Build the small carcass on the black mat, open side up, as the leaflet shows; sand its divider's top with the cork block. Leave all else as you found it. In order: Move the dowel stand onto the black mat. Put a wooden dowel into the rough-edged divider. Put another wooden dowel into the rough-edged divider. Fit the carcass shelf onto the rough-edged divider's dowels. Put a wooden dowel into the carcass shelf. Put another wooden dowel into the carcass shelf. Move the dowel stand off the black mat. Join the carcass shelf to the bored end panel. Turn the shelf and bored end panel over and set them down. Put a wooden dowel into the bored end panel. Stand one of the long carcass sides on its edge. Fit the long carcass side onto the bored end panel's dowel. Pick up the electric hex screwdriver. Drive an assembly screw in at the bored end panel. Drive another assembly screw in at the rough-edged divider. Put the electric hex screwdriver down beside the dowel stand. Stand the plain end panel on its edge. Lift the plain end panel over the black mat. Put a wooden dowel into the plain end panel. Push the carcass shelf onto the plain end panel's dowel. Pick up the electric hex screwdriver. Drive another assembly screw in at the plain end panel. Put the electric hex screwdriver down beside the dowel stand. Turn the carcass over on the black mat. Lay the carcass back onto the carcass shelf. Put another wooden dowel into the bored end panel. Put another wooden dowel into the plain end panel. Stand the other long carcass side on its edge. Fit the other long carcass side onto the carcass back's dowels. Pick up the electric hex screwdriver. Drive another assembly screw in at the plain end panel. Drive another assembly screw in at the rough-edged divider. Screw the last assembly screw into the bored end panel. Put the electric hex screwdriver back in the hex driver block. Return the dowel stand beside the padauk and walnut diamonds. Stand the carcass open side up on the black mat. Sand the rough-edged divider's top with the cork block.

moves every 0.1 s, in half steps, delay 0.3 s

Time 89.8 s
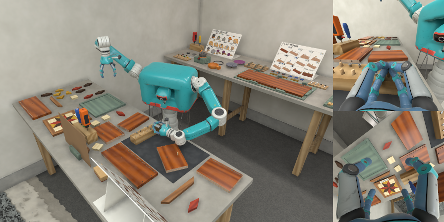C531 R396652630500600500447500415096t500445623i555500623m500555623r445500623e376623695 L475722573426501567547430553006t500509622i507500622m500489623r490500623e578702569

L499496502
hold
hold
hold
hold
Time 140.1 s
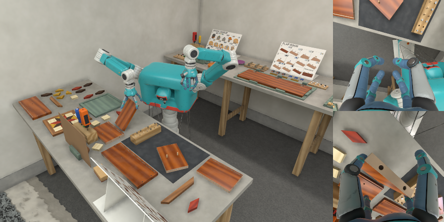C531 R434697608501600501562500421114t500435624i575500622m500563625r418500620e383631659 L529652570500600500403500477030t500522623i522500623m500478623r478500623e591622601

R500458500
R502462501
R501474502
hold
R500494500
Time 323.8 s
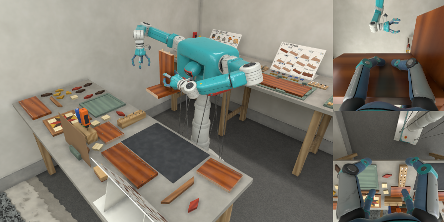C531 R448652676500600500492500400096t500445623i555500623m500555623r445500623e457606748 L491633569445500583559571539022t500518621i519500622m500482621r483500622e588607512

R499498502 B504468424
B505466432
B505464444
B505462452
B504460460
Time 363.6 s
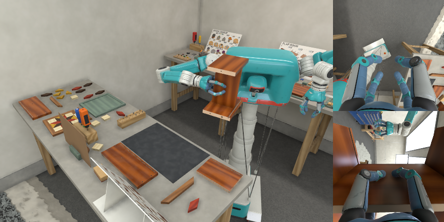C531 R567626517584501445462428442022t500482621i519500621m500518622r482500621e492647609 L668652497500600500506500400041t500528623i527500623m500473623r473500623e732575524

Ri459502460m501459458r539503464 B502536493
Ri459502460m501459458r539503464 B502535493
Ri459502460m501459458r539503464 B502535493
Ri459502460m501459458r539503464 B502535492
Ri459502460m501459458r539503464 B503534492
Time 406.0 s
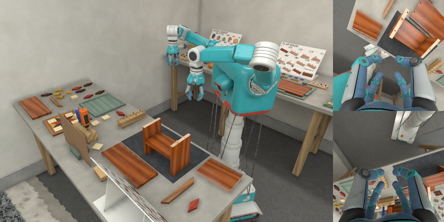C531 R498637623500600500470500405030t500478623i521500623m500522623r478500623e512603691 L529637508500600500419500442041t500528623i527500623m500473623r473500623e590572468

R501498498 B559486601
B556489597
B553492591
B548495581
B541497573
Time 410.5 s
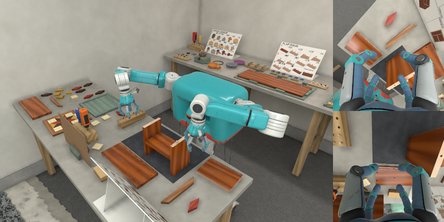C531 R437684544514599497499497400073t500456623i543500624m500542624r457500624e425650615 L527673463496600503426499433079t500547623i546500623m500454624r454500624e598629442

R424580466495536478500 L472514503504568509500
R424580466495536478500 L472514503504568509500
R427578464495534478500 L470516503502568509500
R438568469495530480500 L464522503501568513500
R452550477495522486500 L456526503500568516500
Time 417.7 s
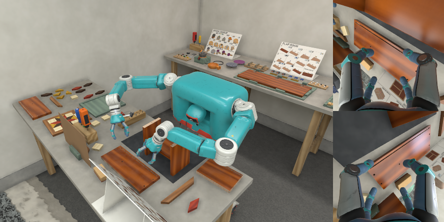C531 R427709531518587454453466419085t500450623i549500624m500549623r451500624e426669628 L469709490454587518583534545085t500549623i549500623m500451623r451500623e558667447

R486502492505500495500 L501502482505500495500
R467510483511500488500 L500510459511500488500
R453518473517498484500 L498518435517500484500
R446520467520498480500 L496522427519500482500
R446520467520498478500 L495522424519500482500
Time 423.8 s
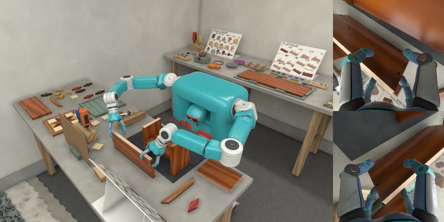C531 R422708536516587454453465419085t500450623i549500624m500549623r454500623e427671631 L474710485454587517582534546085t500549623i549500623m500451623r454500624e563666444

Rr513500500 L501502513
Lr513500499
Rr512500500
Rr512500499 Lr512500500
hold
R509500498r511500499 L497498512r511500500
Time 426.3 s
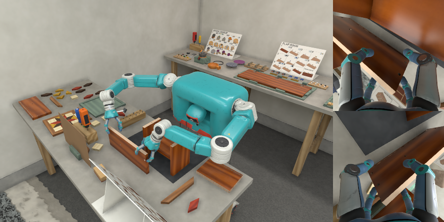C531 R415709545517587454453466418085t500450623i549500624m500549623r453500623e429670638 L467711495454587517582534546085t500549623i549500623m500451623r452500623e554666449

R478434521t500503500i498500500m500498500r504500500 L526440480r504500500
R494428484t500511500i490500500m500490500r511500500 L542414472501494498500r495500500
R515442434500498500500t500512500i489500500m500488500r512500500 L558404468500484492500r491500500
R545466406514486510500t500512500i489500500m500488500r512500500 L572406461502474486500
R572490407530470520500t500511500i488500500m500488500r505500500 L582416461503468482500r494500499
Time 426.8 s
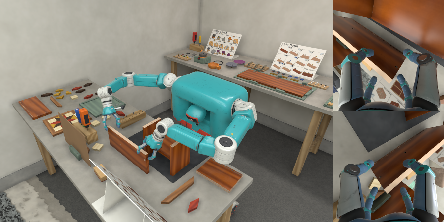C531 R411700548517587453453465419083t500452623i548500624m500549623r456500623e428666637 L472702491454587518582534547085t500549623i549500623m500451623r461500624e561660445

R591500412539460527500t500505500i494500500m500494500r505500500 L589418461503466482500
R598504418544456530500t500505500i494500500m500494500 L591416462501466482500
R586504431540460527500t500505499i492500498m500493498r508500498e524468361 L589418459501464480500r499500500
R570502446531468523500t500502500i497500500m500498500r502500500 L589418459503464480500
R541500469517482513500i499500500m500499500 L589416461503464480500
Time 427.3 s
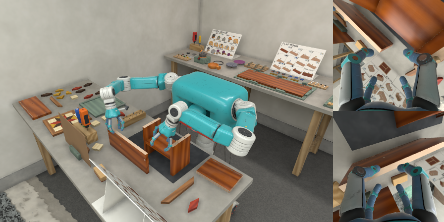C531 R428696524512597478479481404052t500468623i533500624m500533623r468500623e426662601 L493678480463593508570522568085t500549623i549500623m500451623r451500623e576644441

R517498490507494504500r498500501 L587416461501464480500
L584418462501466482500e553450512
L586418463501466482500e562434522
L589418459501464480500e570424533
L587422461503464482500e567432538
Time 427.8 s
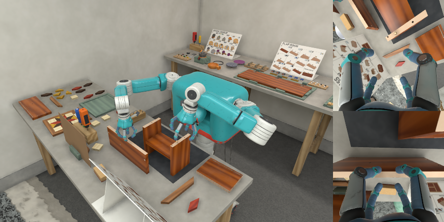C531 R440697514501600500500500400046t500470623i530500623m500530623r471500623e431658585 L517656468479598500547510588085t500549623i549500623m500451623r450500623e591630442

L575464466504464485500e558466523
L559520472506464485500e547502504
L536556482506470491500
L512568495505480497500
L502546501502488499500
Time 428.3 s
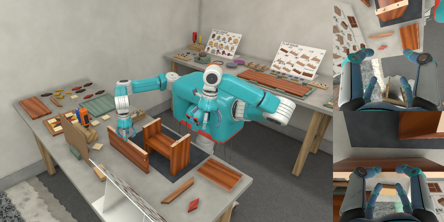C531 R440697515501600500500500400046t500470623i530500623m500530623r471500623e430658585 L539641457496600498515503599085t500549623i549500623m500451623r450500623e608618448

L499516502
hold
hold
hold
hold
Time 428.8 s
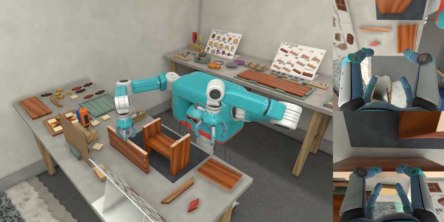C531 R440697515501600500500500400046t500470623i530500623m500530623r471500623e430658585 L542653456499600501501499600085t500549623i549500623m500451623r450500623e612622446

hold
hold
L500498500
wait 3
R501512498498500501500t500501500i499500500m500499500r501500500
R499528496497498503500 L501496502
R499550496
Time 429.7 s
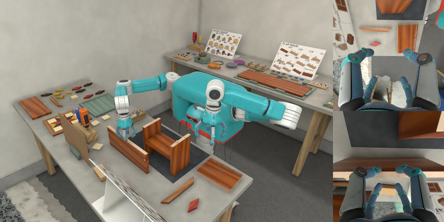C531 R440697515501600500500500400046t500470623i530500623m500530623r471500623e430658585 L542653455499600501502499600085t500549623i549500623m500451623r450500623e611622446

R501566498
R502570501
R499564502
R499546502
R502526501
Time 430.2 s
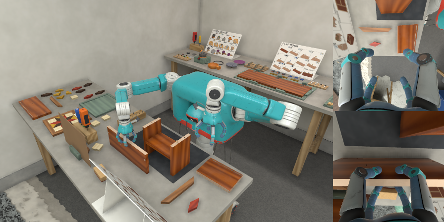C531 R440710513499600499501499400044t500471623i529500623m500529623r472500623e430666586 L542653456499600501502499600085t500549623i549500623m500451623r450500623e611622446

R502510501
hold
hold
Rt500505500i495500500m500496500r504500500
Rt500512500i488500500m500488500r512500500
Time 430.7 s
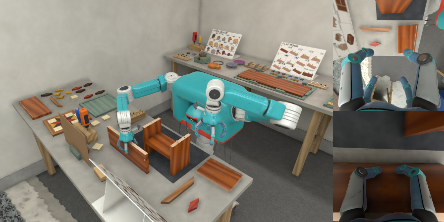C531 R439719513499600499501499400044t500471623i529500623m500529623r472500623e431670586 L542653456499600501502499600085t500549623i549500623m500451623r450500623e611622446

Rt500512500i488500500m500488500r512500500
Rt500504500i494500500m500493500r506500500
Rt500507495i488500493m500488493r512500493
Rt500517489i476500484m500476484r524500484
Rt500522486i470500479m500471480r529500479
Rt500522486i470500478m500471480r529500479
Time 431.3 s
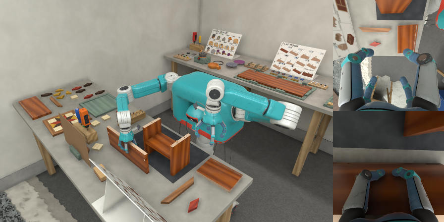C531 R439719513499600499501499400027t500480624i520500624m500521624r480500624e431670586 L542653456499600501502499600085t500549623i549500623m500451623r450500623e611622446

Ri469500478m500471479
hold
Ri469500477r530500478
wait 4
R502492501
hold
hold
R502482501
R501464502
R501428504t500522486i467500475m500469477r532500476
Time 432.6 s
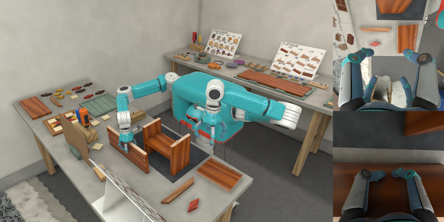C531 R439720513499600499501499400022t500482621i518500622m500518622r482500622e431670586 L542653455499600501502499600085t500549623i549500623m500451623r450500623e611622446

R501390511e495442503
R499372520502500501500t500525482i464500470m500465472r535500471e495430511
R499370529t500528479i461500465m500463467r538500466e498414516 Le500500500
R498374532504498501500t500529478i460500462m500461464r539500463e503400521
R495372534e510392523
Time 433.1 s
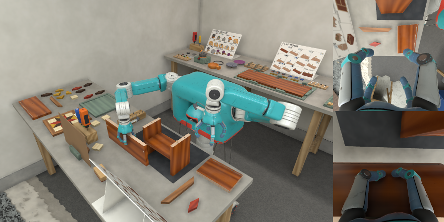C531 R439699516500600499501499400022t500482621i518500622m500518622r482500622e430659587 L542653455499600501502499600085t500549623i549500623m500451623r450500623e611622446

R496370532502498499500t500528479e518392525
R498372532502498499500e525400523
R497372534504498499500e535400524
R498374532e544400522
R498370532502498501500e551402517
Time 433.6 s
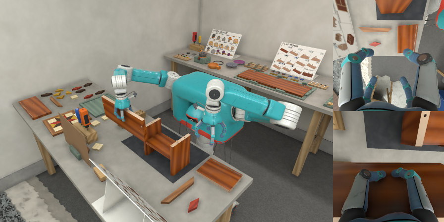C531 R438665524500600501503501400021t500483621i518500622m500518622r482500622e433631593 L542653456499600501502499600085t500549623i549500623m500451623r450500623e611622446

R498372532502498501500e559410511
R502372532504498501500e565418503
R513386528e561434497
R549448511497502503500e535460515
R581518492491506504500e510484532
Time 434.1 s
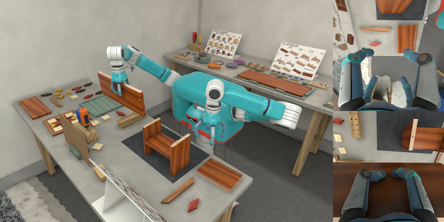C531 R437632533501600505504504400021t500483621i518500622m500518622r482500622e448606597 L542653456499600501502499600085t500549623i549500623m500451623r450500623e611622446

R580546486491506502500e499496527
R561544487493506502500e498498514
R535526493
hold
hold
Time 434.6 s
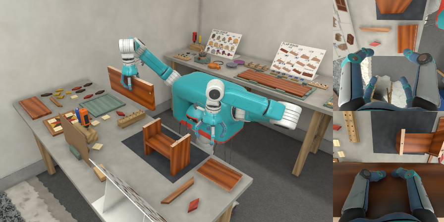C531 R453634532499600499501499400021t500483621i518500622m500518622r482500622e452601602 L542653456499600501502499600085t500549623i549500623m500451623r450500623e611622446

hold
R502494501
Rt500527480i460500461m500461463
hold
R504496501
hold
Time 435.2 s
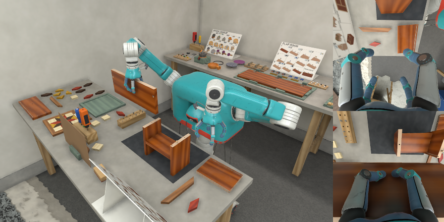C531 R455635532499600498500498400021t500483621i518500622m500518622r482500622e452601602 L542653456499600501502499600085t500549623i549500623m500451623r450500623e611622446

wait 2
B497500497
B486500488
B472501474
B460501462
R508490510 L506494508 B451500455
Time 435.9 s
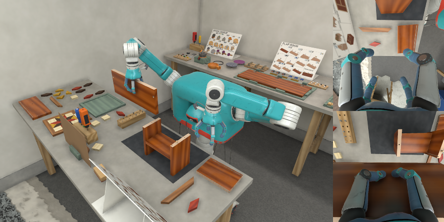C531 R455636532499600499500499400021t500483621i518500622m500518622r482500622e454601605 L542653456500600501502499600085t500549623i549500623m500451623r450500623e612622448

B445499446
B442499439
B445499436
L501498502500502500500 B451497438
L498498499 B461497443
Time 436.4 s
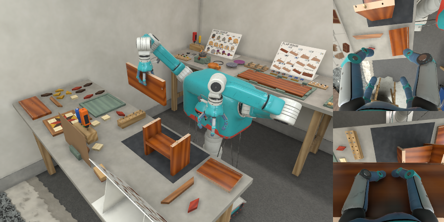C531 R472636562499600499487498401021t500483621i518500622m500518622r482500622e481601636 L548653475499600501515499599085t500549623i549500623m500451623r450500623e616622457

B474496450
Rt500527481r539500462 L497500497
L497500497
hold
R505492495 L507496498
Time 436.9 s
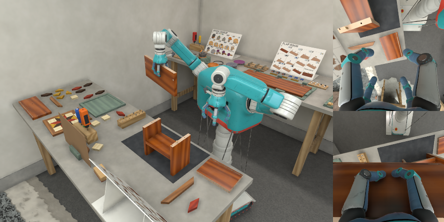C531 R488635587498600498474498403021t500483621i518500622m500518622r482500622e503601657 L552652491499600501528499596085t500549623i549500623m500451623r450500623e614622464

L512494503499498502500
hold
L498498499500500500500
hold
R503494503
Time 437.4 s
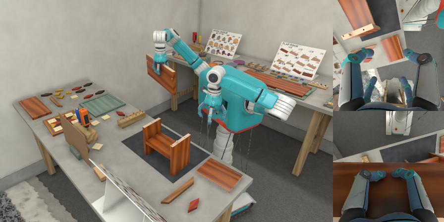C531 R487635590499600499472498404021t500483621i518500622m500518622r482500622e504601658 L549653492499600501530499595085t500549623i549500623m500451623r450500623e613622463

hold
R503496497499500504500 L502498501500498500500t500496500i496500500m500504500r504500500 B500500500
R501508471490498514500 L498498499500482500500t500495500i495500500m500505500r505500500
R506522446478494529500 L496498499500464500500i495500500r505500500
R504536420468492543500t500526482i460500460 L492500498500448500500t500496500i495500500m500505500r505500500
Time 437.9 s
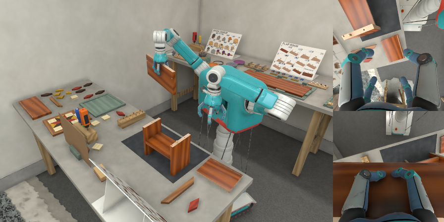C531 R487636590498600499471498404021t500483621i518500622m500518622r482500622e504601658 L549653492499600501530499595085t500549623i549500623m500451623r451500623e613622463

R503546402461490554500e507492487 L490502499500438500500t500495500i495500500m500505500r505500500
R505550392458488557500e511488474 L490500497500432500500t500495500i495500500m500505500r505500500
R507548394458488557500 L490500497502432501500t500495500i495500500m500505500r505500500
R507546401459488553500e518488439 L484500498502436501500t500495500i495500500m500505500r505500500
R506546406462488550500e518494424 L480502497500442500500t500495500i495500500m500505500r505500500
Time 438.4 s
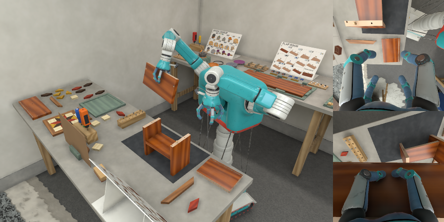C531 R486646569464589472484465408022t500483621i518500622m500518621r482500622e505600655 L546654491500600501487499599070t500542623i542500623m500458623r458500623e611621464

R505544410465490549500 L477504494500444500500t500495500i495500500m500505500r505500500
R505544410465490549500 L473506493500444500500t500494500i495500500m500505500r505500500
R504546406465488549500 L469506494500442500500t500494500i495500500m500505500r505500500e479490511
R501548399462488552500 L465506493500438500500t500494500i495500500m500506500r505500500e476488512
R504552406460488552500 L465506493500434500500t500494500i495500500m500505500r505500500
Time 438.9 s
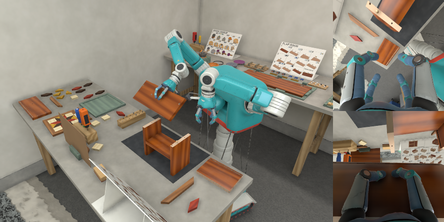C531 R485659541434548442518435426022t500483621i518500622m500518621r483500621e507603632 L541655490500600501434499575056t500534623i535500623m500465623r464500623e606619465

R508558438473492534500 L463508492500432500500t500494500i495500500m500506500r505500500
R507552473487496517500 L463508492500432500500t500494500i495500500m500506500r505500500
R503524495 L464504497500432500500t500494500i495500500m500506500r505500500
L464506495500430500500t500494500i495500500m500506500r505500500
R502494501 L463506492499432502500t500494500i495500500m500506500r505500500e471492517
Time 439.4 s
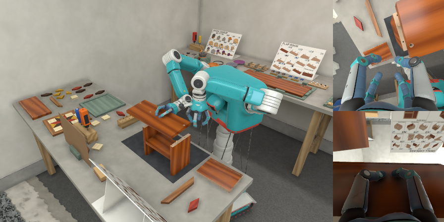C531 R486674519430502428549429449022t500483621i518500622m500518621r483500621e504626607 L530658487500600501403500523039t500525623i528500623m500472623r471500623e599618469

L463508492499432502500t500494500i495500500m500506500r505500500e471492517
L463506492500432500500t500494500i495500500m500506500r505500500e469498517
L467506493500432500500t500494500i495500500m500506500r505500500e469500517
Re505498497 L476504496500432500500t500494500i495500500m500506500r505500500e479496515
L486502498500432500500t500494500i495500500m500506500r505500500
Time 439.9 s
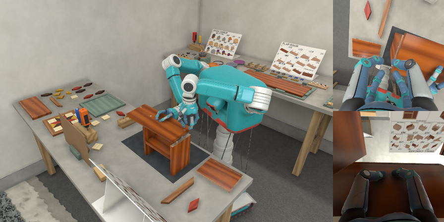C531 R486677519430500428551430450022t500483621i518500622m500518621r483500621e504628607 L519661485500600500409500459022t500516623i521500623m500480624r478500623e590616473

L490500497500430500500t500494500i495500500m500506500r505500500
L488500497499432502500t500494500i495500500m500506500r506500500
L488500499499432502500i494500500m500507500r506500500
L490500499500434500500t500497499i494500499m500507499r506500499
Rt500526483m501461462 L492498500502444501500i494500499m500506499r506500499
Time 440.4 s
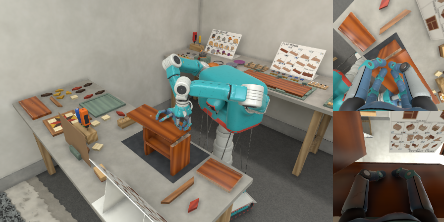C531 R486677518430500428551430450022t500483621i518500622m500518621r483500621e504627606 L513662483500600500453500412004t500507624i514500623m500489624r485500623e585615476

L494498500500460500500i494500500r506500500
L498498499500480500500i494500500r506500500
Li493500499r507500499
Lt500495498i492500496m500509496r508500496
Lt500494497i491500495m500509495r508500495
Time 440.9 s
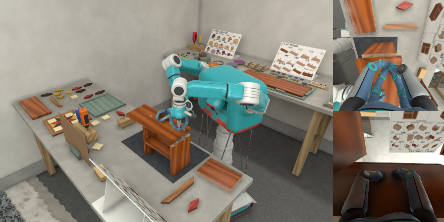C531 R486677518430500428551430450022t500483621i518500622m500518621r483500621e504627606 L510663483500600500501500400000t500505624i510500625m500493625r490500625e583615478

Li492500495r508500495
hold
L506496502
R501494502
hold
hold
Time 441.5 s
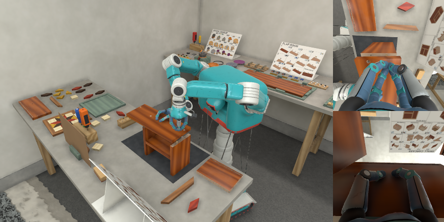C531 R486677518430500428551430450022t500483621i518500622m500518621r483500621e504627607 L510663483500600500502500400000t500504624i509500625m500494624r491500624e583615478

R504504509497500503500 L491518520
R507512514496500507500 L483540535
R505516512 L487544526
R503510503 L497534510t500495497r507500496
R506506500t500525483i460499459m501461462 L504528501i493500496
R504504501m501461462 L504524501e501502498
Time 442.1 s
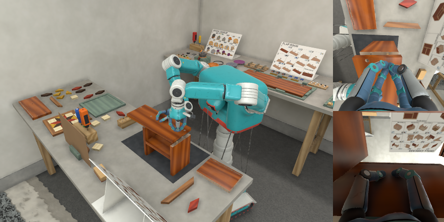C531 R486679520430497428553430452022t500483621i518500622m500518621r483500621e503630606 L507669487500600500501500400000t500504624i509500625m500494624r491500624e580617479

R499502502m501461462 L501520502m500508496
R499500502m501461462 L503516503
R504500501m501461462 L504516501
R504502501m501461462r539499462e506502493 L502514501
Rt500525484m501461462r539499462 L502512501
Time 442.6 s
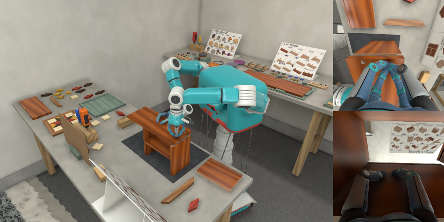C531 R486682520430497428553430452022t500483621i518500622m500518621r483500621e503632605 L507677488500600500501500400000t500504624i509500624m500494624r491500624e580618478

R502498501m501461462r539499462 L502514501
R502498501m501461462r539499462
Ri460499459m501461462r539499462 L502512501t500496497
Ri460499459m502461462r539499462 Lr506500496
Ri460499459m502461462r539499462 Li494500496m500507496
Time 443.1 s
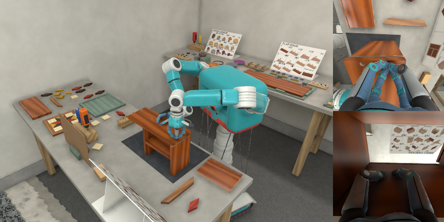C531 R486683520430497428553430451022t500483621i518500622m500518621r483500621e504632604 L508680488499600500501500400000t500504624i509500624m500495624r491500624e580619477

Ri460499459m502461462r539499462 Li494500497r506500497
Ri460499459m502461462r539499462
Ri460499459m502461462r539499462
R500496500i460499459m502461462r539499462 L502516499
R500498500502496501500i460499459m502461462r539499462 L502522499
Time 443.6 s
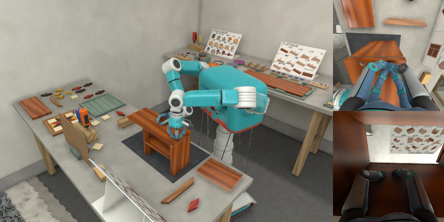C531 R486683520430497428553430451022t500483621i518500622m500518621r483500621e504632604 L508680488499600500501500400000t500505623i509500623m500495623r491500623e580619477

R500500500i460499459m502461462r539499462 L502526499500500500500
Rm502461461r539499462 L502530499
R500498500m502461461r539499462 L502532499m500506497
R500498500i460499458m502461461r539499462 L502534499i495500498
Ri460499458m502461461r539499462 L502534499t500490494i486500492m500515491r515500491
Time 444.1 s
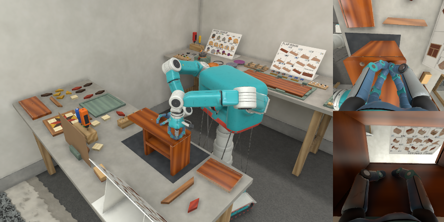C531 R486684520431497428554431452022t500483621i518500622m500518621r483500621e503633604 L508681488498600500501500400000t500505623i509500623m500495623r491500623e580619477

Ri460499458m502461461r539499462 Lt500477483i468500475m500532473r532500474
Ri460499458m502461461r539499462 Lt500468469i458500454m500542451r542500453
Ri460499458m502461461r539499462 Lt500467468i458500451m500542449r542500451
Ri460499458m502461461r539499462 Li459500452
Ri460499458m502461461r539499462
